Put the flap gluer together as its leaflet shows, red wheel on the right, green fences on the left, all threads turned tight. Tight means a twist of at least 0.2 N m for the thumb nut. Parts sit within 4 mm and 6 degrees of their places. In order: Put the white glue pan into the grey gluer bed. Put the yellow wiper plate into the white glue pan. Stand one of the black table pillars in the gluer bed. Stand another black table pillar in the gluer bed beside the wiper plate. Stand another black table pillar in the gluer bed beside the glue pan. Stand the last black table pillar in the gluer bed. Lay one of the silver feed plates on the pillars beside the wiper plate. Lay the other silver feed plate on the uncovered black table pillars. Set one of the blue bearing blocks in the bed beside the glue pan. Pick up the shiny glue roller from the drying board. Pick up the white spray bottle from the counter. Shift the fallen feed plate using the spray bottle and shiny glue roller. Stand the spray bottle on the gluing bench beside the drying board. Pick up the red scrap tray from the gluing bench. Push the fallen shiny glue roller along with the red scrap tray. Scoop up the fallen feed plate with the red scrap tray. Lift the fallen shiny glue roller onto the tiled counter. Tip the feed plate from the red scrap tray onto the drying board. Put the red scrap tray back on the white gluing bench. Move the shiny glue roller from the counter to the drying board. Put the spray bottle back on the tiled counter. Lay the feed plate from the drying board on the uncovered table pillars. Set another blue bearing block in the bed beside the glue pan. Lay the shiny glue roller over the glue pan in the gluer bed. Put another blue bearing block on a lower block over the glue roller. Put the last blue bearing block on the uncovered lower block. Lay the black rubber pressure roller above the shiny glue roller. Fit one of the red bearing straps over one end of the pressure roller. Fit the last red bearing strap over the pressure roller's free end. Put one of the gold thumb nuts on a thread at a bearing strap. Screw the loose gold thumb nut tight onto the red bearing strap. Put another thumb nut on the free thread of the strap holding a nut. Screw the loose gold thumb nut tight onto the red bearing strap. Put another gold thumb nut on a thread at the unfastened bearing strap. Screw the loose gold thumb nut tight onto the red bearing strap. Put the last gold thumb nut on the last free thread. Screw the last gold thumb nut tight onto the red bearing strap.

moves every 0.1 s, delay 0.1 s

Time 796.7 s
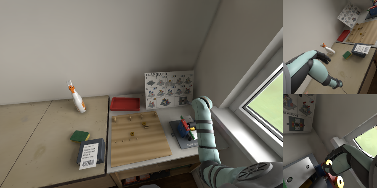C541 R602639355500600501589500546013t516526603i519549605m503555606e576623274 L385569265500600500486500401064t513499604i517422606m503423605e376553174 E478536

Rt501499500i500501500m499501500
R503499495t501499500i500502500m499501500
Rt500498500m500502499
Rt500498500i499501499m500502499
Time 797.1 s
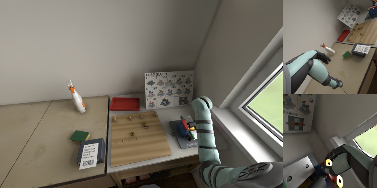C541 R602639354500600500589500545019t518523604i520553606m502557607e576623274 L385569265500600500486500401064t513499604i517422606m503423605e376553174 E478536

Rt497493500i499507499m501506499
Rt495492500i499508499
Rt495493501i498508500m501503500
Rt497498501i498503501
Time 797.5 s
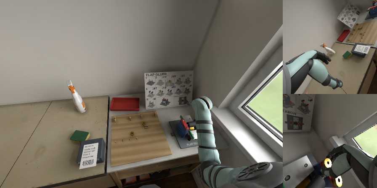C541 R602639355500600500589500545032t515517604i519560605m503562605e575623275 L384569265500600500486500401064t513499604i517422606m503423605e376553175 E478536

R501499499500492500500t499501501
R501499499500477500500
R501498499500467500500t500502500i500499500e539493478
R501499499500464501500
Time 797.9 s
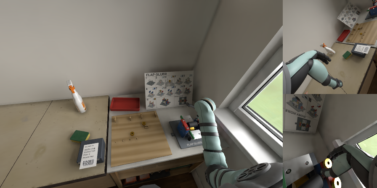C541 R602639355501600500577500564033t513516605i518562606m503562606e581622271 L384569265500600500486500401064t513499604i517422606m503423605e376553175 E478536

R501499499500463501500
R500499500500463501500
R500499500500463501500
R500498499501463501500
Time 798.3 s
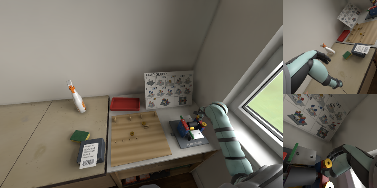C541 R602640355500600499532501595032t513517605i518562606m503562606e597616263 L384569265500600500486500401064t513499604i517422606m503423605e376553175 E478536

R501498499501472501500
R502498499501487501500
R501498499t500505500i500494500m500494500
R500498499500499500500
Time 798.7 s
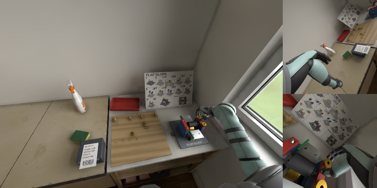C541 R602639355500600500499500600032t513517605i518562606m503562606e606610260 L384569265500600500486500401064t513499604i517422606m503423605e376553175 E478536

Rt500505500i500494500m500494500
Rt500505500i500494500m500494500
Rt499500500i500499500m500494500
Rt500499500m500494500
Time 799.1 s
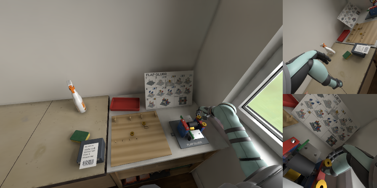C541 R602639355500600500499500600021t513522605i518556606m503555606e607610260 L384569265500600500486500401064t513499604i517422606m503423605e376553175 E478536

Rt500506498i500494498m500498498
Rt501516496i499488497m501496498
Rt502523492i499483494m501494496
Rt502521493i499485495
Rm500493497
hold
R500498499500506500500i500484494
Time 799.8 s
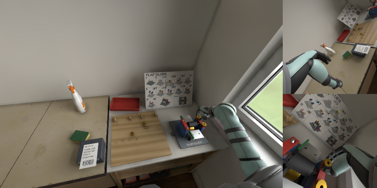C541 R602639355500600500499500600018t513523604i517555606m503553605e607610260 L384569265500600500486500401064t513499604i517422606m503423605e376553175 E478536

R500499500500516500500t502521493
R500499500500522500500i499484494
R500498499500524500500t504523492
R500498499500525500500t506523492
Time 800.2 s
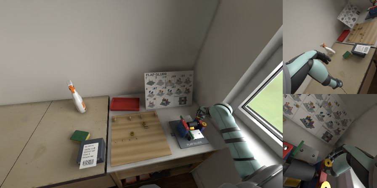C541 R602639355500600500524500597017t509523604i519553605m503553605e603613261 L384569265500600500486500401064t513499604i517422606m503423605e376553176 E478536

R501499499500525500500
R501498499500524500500t511522492m501491496
R502498499500525500500
R501498499500525500500t515522492
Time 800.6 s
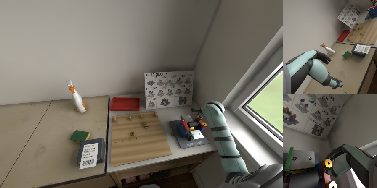C541 R602639355499600500557500582017t504524603i519553605m504554605e594618264 L384569265500600500486500401064t513499604i517422606m503423605e376553175 E478536

R500498499500525499500t517523492m500492497
R499498499500519499500
R497498501500509500500t517522492i498484494m500497499
hold
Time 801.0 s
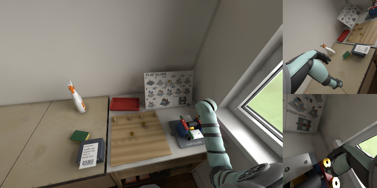C541 R602640354500600500580500560013t505526603i519554605m504550604e583622270 L384569265500600500486500401064t513499604i517422606m503423605e375553176 E478536

Rt509519494i499485495m500496499
hold
Rt509517495i499486496m500497499
Rt509506499i499495498m500503500
Rt508495501i499504500m500509501
Rt508491502i499508500m500511501
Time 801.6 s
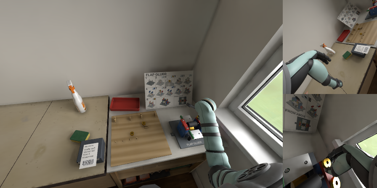C541 R602639354500600500580500559014t504526603i518554606m503551604e582622271 L384569265500600500486500401064t513499604i517422606m503423605e376553176 E478536

Rt509491501i499508500m500510501
R500499500t506493501m500505501
Rt502497500i500501500m500501500
Rt499500500
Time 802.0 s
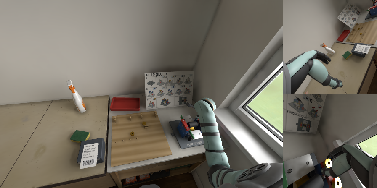C541 R602639355500600500580500560033t513517604i518562605m503562605e583622271 L384569265500600500486500401064t513499604i517422606m503423605e376553175 E478536

R501499499500491500500t499501500
R501499500500475500500t499501500
R501499499500464500500
R501499498500461501500
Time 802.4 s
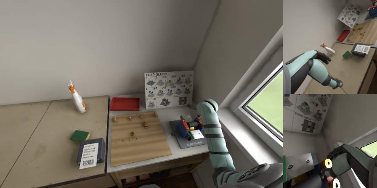C541 R602639355500600500568500573032t513517605i518562606m503562605e588620267 L384569265500600500486500401064t513499604i517422606m503423605e376553175 E478536

R501498499500470501500
R501498500501486501500
R500499500501496501500t500505500i500494500m500495500
hold
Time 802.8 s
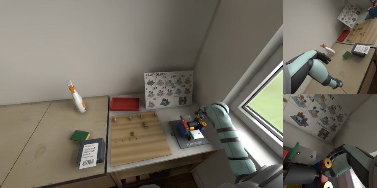C541 R602639355500600500533500594032t513517605i518562606m503562605e600615262 L384569265500600500486500401064t513499604i517422606m503423605e376553176 E478536

R500498499500500500500t500505500i500494500m500495500
Rt499500500i500494500m500495500
Ri500494500m500495500
R501499499t500499500i500499500m500495500
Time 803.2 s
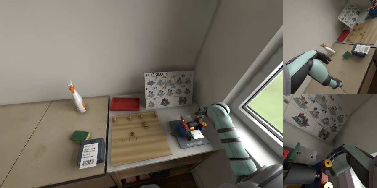C541 R602639355500600500532500595023t513520605i518556606m503556605e600615261 L384569265500600500486500401064t513499604i517422606m503423605e376553175 E478536

Rt501507498i500494498m500499499
Rt502520494i499487495m500496497
Rt503530489i499480492m501492496
Rt503531487i499478491m501490496
hold
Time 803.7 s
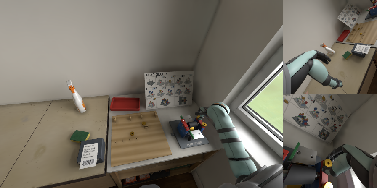C541 R602639355500600500532500595018t514523604i519553606m504554605e600615261 L384569265500600500486500401064t513499604i517422606m503423605e376553175 E478536

Rm500489496
R501498499500504500500t502530487
R500498499500510500500
R501498500500514500500
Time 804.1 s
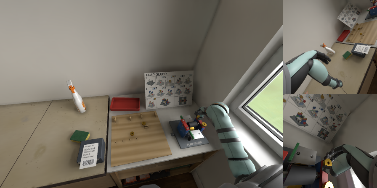C541 R602639355500600500537500593016t513524604i525550605m503554605e600615261 L384569265500600500486500401064t513499604i517422606m503423605e376553175 E478536

R501499499500516500500
R502499499500517500500t506530487m501487494
R503499499500517500500
R503499499500517500500
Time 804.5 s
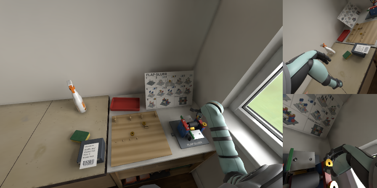C541 R601639355500600500558500582014t509525604i524546604m504556606e594619264 L384569265500600500486500401064t513499604i517422606m503423605e376553175 E478536

R504499498500517500500t510529488m500484493
R504499498499517500500e485504511
R504499498499517500500t512528487m500482492
R504498498500514500500
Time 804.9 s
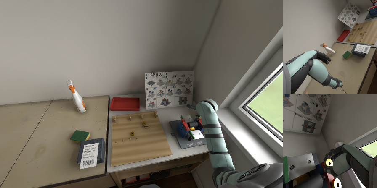C541 R601639355500600500576500565013t508526603i524545604m503557606e586621268 L384569265500600500486500401064t513499604i517422606m503423605e377553175 E478536

Rt513528487i493486492
R505499498
hold
Rt500526488i497483492m501483494
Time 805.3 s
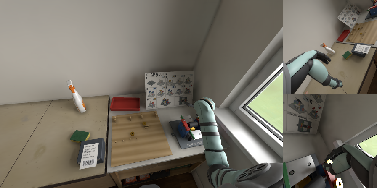C541 R601639355499600501581500559003t520535601i518545603m503557606e583622270 L385569265500600500486500401064t513499604i517422606m503423605e377553174 E478536

Rt495502500i500494498m500494499
Rt495488504i501502501m499505501
Rt495487504i501504501m500505501
Rt494486504i501504501m500505500
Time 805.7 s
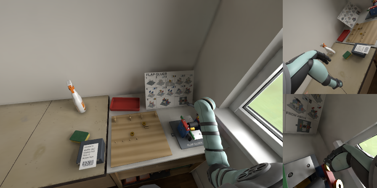C541 R601639355499600501581500558000t522539599i519545604m503556606e583621270 L385569264500600500486500401064t513499604i517422606m503423605e376553174 E478536

Rt495490503i501503500m500503500
Rt495492502i500502500m500503500
Rt493486502i500511500m500507500
Rt492486501i498513500m500504499
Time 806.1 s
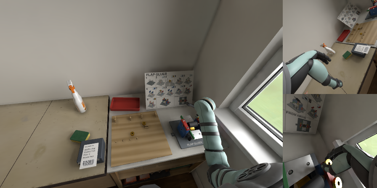C541 R602639355499600500581500558018t519526603i521552605m503561606e583622271 L385569265500600500486500401064t513499604i517422606m503423605e377553175 E478536

Rt492487500i497512499m500501499
Rt496494500i497505500
Rt500500501i499500501
Rt501503501
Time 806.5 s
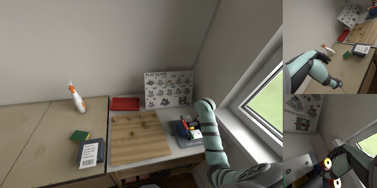C541 R602639355500600500582500558039t511513604i518565605m503564605e582622271 L384569265500600500486500401064t513499604i517422606m503423605e376553175 E478536

hold
Ri500499500
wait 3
R501499500
hold
R501499499
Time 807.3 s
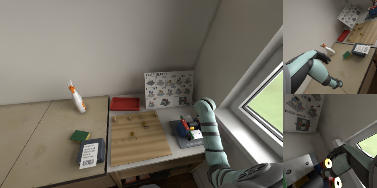C541 R602639355500600500582500558035t512516605i518563606m503563605e582622271 L384569265500600500486500401064t513499604i517422606m503423605e376553175 E478536

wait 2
R501491499
R500483499t500498500i500503500m500502500
R493478500t500497500
R482477501500498500500m500502500
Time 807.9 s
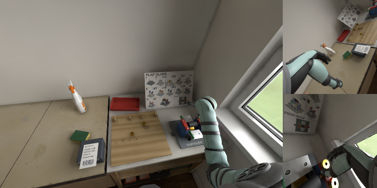C541 R602636354500600500581500558035t512516605i518563606m503564605e581622272 L384569265500600500486500401064t513499604i517422606m503423605e376553175 E478536

R467487501500496500500
R454500501500495500500e478505502
R448510501500494500500e480506497
R447517501500494500500e480506495
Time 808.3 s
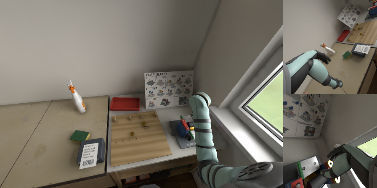C541 R588631355500600500578500562040t512513605i518565606m503565605e573623275 L384569265500600500486500401064t513499604i517422606m503423605e376553175 E478536

R446520502500494500500e480504496
R446520502500493501500e488502498
R447520502500493501500e493500501
R447521502500494501500e494499506
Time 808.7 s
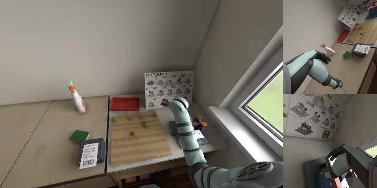C541 R564639356501600500572499569040t512513605i518565606m503566605e565625274 L384569265500600500486500401064t513499604i517422606m503423605e376553175 E478536

R447521501500494501500e493498509
R447521501500494501500e489497510
R446520502500493501500e489495515
R448520502500493501500e486494515
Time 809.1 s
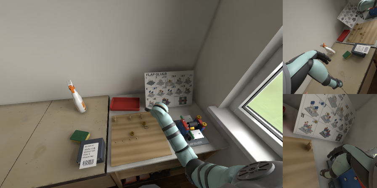C541 R539649357501600500565499576040t512513605i518565606m503566605e561624277 L384569265500600500486500401064t513499604i517422606m503423605e376553175 E478536

R453518502500494501500e486493516
R459515501500495502500e488492517
R472511501500497502500e490494512
R484506501500498501500
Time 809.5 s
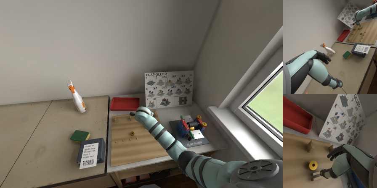C541 R518658358501600500558499581040t512513605i518565606m503566605e555621284 L384569265500600500486500401064t513499604i517422606m503423605e376553175 E478536

R493503500
R499503499
hold
R501500500
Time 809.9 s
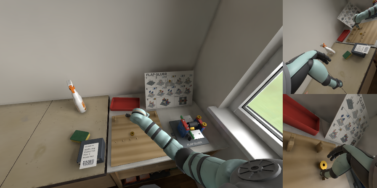C541 R513661358500600500557500582040t512513605i518565606m503566605e553620286 L385569265500600500486500401064t513499604i517422606m503423605e376553175 E478536

hold
hold
hold
R501504500
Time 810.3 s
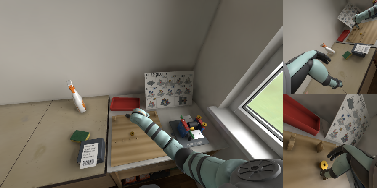C541 R513661358500600500557500582040t512513605i518565606m503566605e553620286 L384569265500600500486500401064t513499604i517422606m503423605e376553175 E478536

R501509500
R501510499
R501508499t501504500i500497500m500497500
R501504500t501506500i500494500m500495500
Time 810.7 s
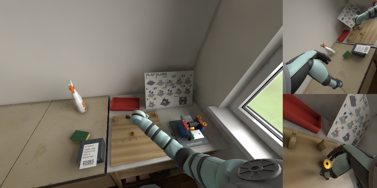C541 R513665358500600500557500582040t512513605i518565606m503565605e553620286 L384569265500600500486500401064t513499604i517422606m503423605e376553175 E478536

hold
Rt500505500i500494500m500495500
Rt500505500i500494500m500495500
Rt500505500i500494500m500495500
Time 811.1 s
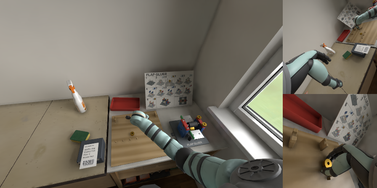C541 R513666359500600500557500582027t513519605i518559606m503560605e553620286 L384569265500600500486500401064t513499604i517422606m503423605e376553175 E478536

Rt500505500i500494500m500495500
Rt500500499i500499500m500495500
Rm500495500
Rt500506499i499496499m500499500
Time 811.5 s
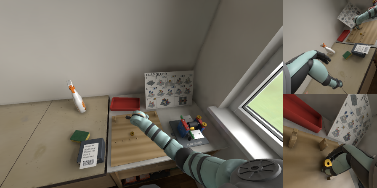C541 R513666359500600500557500582022t513521605i518555606m503555606e553620286 L384569265500600500486500401064t513499604i517422606m503423605e376553175 E478536

Rt500512498i499493498m501499499
Rt500510499i500494499m501500499
R501497499t501510498m500498499
R501490499i500493498
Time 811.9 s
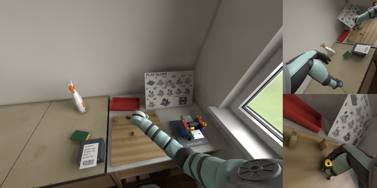C541 R513666359500600500557500582020t512522605i518554606m504555606e553620286 L384569265500600500486500401064t513499604i517422606m503423605e376553175 E478536

R503482499500497500500
R512474496500488500500e522501498
R522469493500479500500t501510498m501497499e542501497
R529472490500473500500t501511497i499492498m501496498e555496497
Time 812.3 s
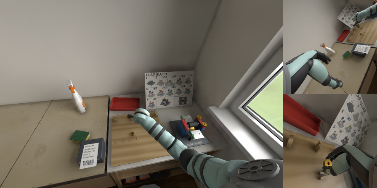C541 R516657357500600500546500589019t513523605i518554606m503555606e558621285 L385569265500600500486500401064t513499604i517422606m503423605e377553175 E478536

R533478489500469500500t502512496
R533483489499467500500
R532486488499466500500t502512497
R532487488499466500500
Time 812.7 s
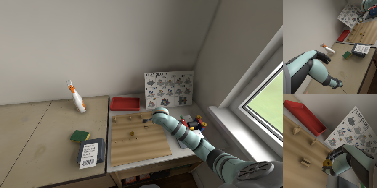C541 R529648353500600500500500600019t513523604i518554606m504555605e584616283 L384569265500600500486500401064t513499604i517422606m503423605e376553175 E478536

R533488489499466500500
R533489489500466501500
R533488488500467501500
R534488488499467500500
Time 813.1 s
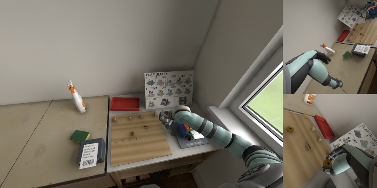C541 R543644347500600500450500587019t513523605i518554606m504555605e609599280 L384569265500600500486500401064t513499604i517422606m503423605e376553175 E478536

R533489489499467500500
R533489490500467501500
R534488490500467500500e514468495
R534488490500467500500e507486494
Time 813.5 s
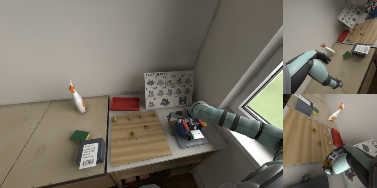C541 R558639342501600500414500552019t513523605i518554606m504555605e623577279 L384569265500600500486500401064t513499604i517422606m503423605e376553175 E478536

R533489489499467501500
R532490489500467501500
R531492490500468500500
R525496492499474500500
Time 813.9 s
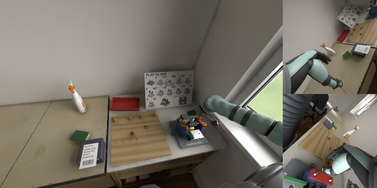C541 R571635338499600501400499504019t513523605i518554606m504555605e625572277 L384569265500600500486500401064t513499604i517422606m503423605e376553175 E478536

R517498494499483500500
R509499497500491500500
hold
R501499499500500499500
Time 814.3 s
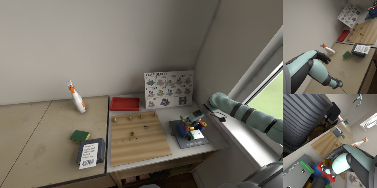C541 R578635336499600500402499481019t513523605i518554606m504555605e625572278 L384569265500600500486500401064t513499604i517422606m503423605e376553175 E478536

hold
hold
hold
Re497516496
Re493532491
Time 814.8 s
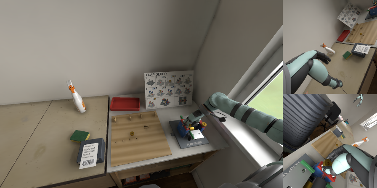C541 R578635336500600500402500482019t513523605i518554606m504555605e625572278 L384569265500600500486500401064t513499604i517422606m503423605e376553175 E478536

Rt501512497i499491497e489538490
Re486538492
Re483537494
Re483530496
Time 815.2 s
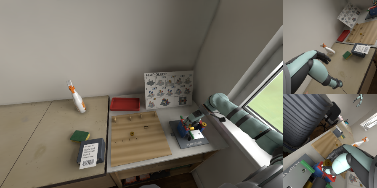C541 R578635336500600500402500482019t513523605i518554606m504555605e620587274 L384569265500600500486500401064t513499604i517422606m503423605e376553175 E478536

hold
hold
hold
hold
